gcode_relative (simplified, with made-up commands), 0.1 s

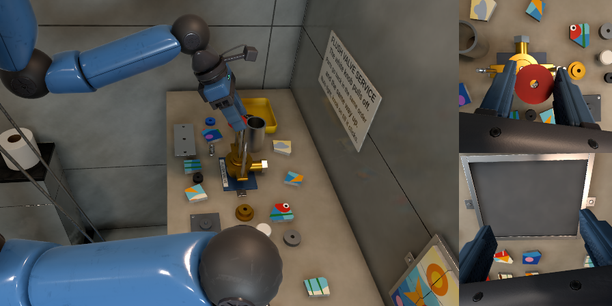R 328 -324 198, 0 0 -100, 0 100 0, 94. L 494 143 203, 46 -17 -87, -34 -94 0, 43. Base. Camera 253 -473 722, 25 68 -69, 96 -29 6

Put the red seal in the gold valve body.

T2 G91 G1 X3.8 Y2.4 Z-4.4 A0.0 B0.0 C0.4 S32.0
